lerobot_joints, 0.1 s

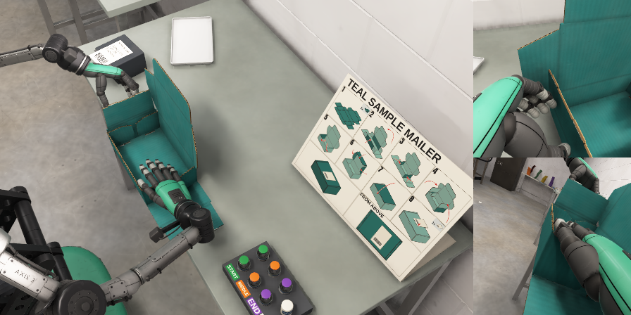R joints 31 38 -41 72 116 -74 -84, 420 -120 827, -20 48 -85, 9 88 48, 29, tips 52 105 74, 27 144 97, 4 153 102, -17 145 97, -39 122 86. L joints 6 45 -14 120 54 -55 42, 455 141 942, -1 -60 -80, -100 1 1, 52, tips 15 -14 124, 21 -81 125, 4 -80 125, -13 -81 121, -27 -83 109. Torso joints 316. Base. Camera 244 -849 1947, 30 53 -79, 86 -51 -1
{"right_j1.pos": 30.9, "right_j2.pos": 37.6, "right_j3.pos": -41.2, "right_j4.pos": 71.9, "right_j5.pos": 116.2, "right_j6.pos": -74.4, "right_j7.pos": -83.9, "right_grip.pos": 30, "right_thumb_x.pos": 51.8, "right_thumb_y.pos": 104.6, "right_thumb_z.pos": 74.4, "right_index_x.pos": 26.8, "right_index_y.pos": 143.8, "right_index_z.pos": 96.9, "right_middle_x.pos": 3.9, "right_middle_y.pos": 152.9, "right_middle_z.pos": 102.3, "right_ring_x.pos": -17.3, "right_ring_y.pos": 144.9, "right_ring_z.pos": 97.2, "right_little_x.pos": -39.4, "right_little_y.pos": 121.6, "right_little_z.pos": 86.5, "left_j1.pos": 6.4, "left_j2.pos": 44.6, "left_j3.pos": -14.3, "left_j4.pos": 119.9, "left_j5.pos": 53.6, "left_j6.pos": -55.0, "left_j7.pos": 41.8, "left_grip.pos": 54, "left_thumb_x.pos": 15.2, "left_thumb_y.pos": -13.9, "left_thumb_z.pos": 124.0, "left_index_x.pos": 20.8, "left_index_y.pos": -80.6, "left_index_z.pos": 125.3, "left_middle_x.pos": 3.7, "left_middle_y.pos": -80.5, "left_middle_z.pos": 125.1, "left_ring_x.pos": -12.7, "left_ring_y.pos": -80.9, "left_ring_z.pos": 121.5, "left_little_x.pos": -27.3, "left_little_y.pos": -83.2, "left_little_z.pos": 109.3, "t1.pos": 316.3, "forward.pos": 0.0, "left.pos": 0.0, "turn_left.pos": 0.0}

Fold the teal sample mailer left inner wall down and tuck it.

{"right_j1.pos": 31.0, "right_j2.pos": 37.2, "right_j3.pos": -41.6, "right_j4.pos": 71.0, "right_j5.pos": 115.7, "right_j6.pos": -74.3, "right_j7.pos": -84.0, "right_grip.pos": 31, "right_thumb_x.pos": 51.3, "right_thumb_y.pos": 103.5, "right_thumb_z.pos": 76.6, "right_index_x.pos": 26.6, "right_index_y.pos": 143.3, "right_index_z.pos": 97.1, "right_middle_x.pos": 4.0, "right_middle_y.pos": 152.8, "right_middle_z.pos": 102.7, "right_ring_x.pos": -17.2, "right_ring_y.pos": 144.9, "right_ring_z.pos": 97.2, "right_little_x.pos": -40.0, "right_little_y.pos": 122.4, "right_little_z.pos": 85.1, "left_j1.pos": 8.6, "left_j2.pos": 43.9, "left_j3.pos": -16.1, "left_j4.pos": 120.9, "left_j5.pos": 50.2, "left_j6.pos": -57.7, "left_j7.pos": 44.1, "left_grip.pos": 54, "left_thumb_x.pos": 15.1, "left_thumb_y.pos": -13.5, "left_thumb_z.pos": 123.8, "left_index_x.pos": 20.9, "left_index_y.pos": -80.6, "left_index_z.pos": 125.3, "left_middle_x.pos": 3.7, "left_middle_y.pos": -80.7, "left_middle_z.pos": 125.1, "left_ring_x.pos": -12.7, "left_ring_y.pos": -80.7, "left_ring_z.pos": 121.5, "left_little_x.pos": -27.2, "left_little_y.pos": -83.6, "left_little_z.pos": 109.3, "t1.pos": 316.0, "forward.pos": 0.1, "left.pos": 0.0, "turn_left.pos": 0.0}
